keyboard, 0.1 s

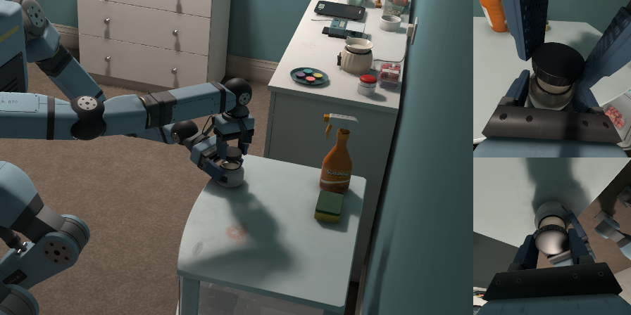R 63 965 1596, 0 100 0, -89 0 -47, 53. L 58 1024 1598, 74 24 -63, -65 0 -76, 71. Camera 1856, 4 53 85, 100 -8 0

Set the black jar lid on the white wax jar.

R> f6 s1 x6 L> x11
